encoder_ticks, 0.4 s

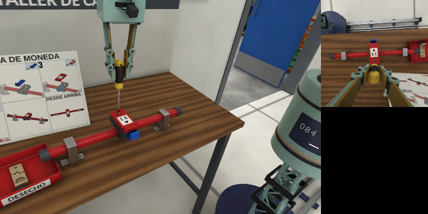R joints 36 40 101 -1 39 67, 663 -466 1103, 0 -1 -100, 98 -21 0, 32. Torso joints 286. Base. Camera 980 128 1420, -55 -63 -55, -80 59 12
2460,2508,3194,2041,2488,2805,32,286,0,0,2048

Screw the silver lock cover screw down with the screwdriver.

2461,2510,3201,2049,2478,3142,0,285,0,0,2048
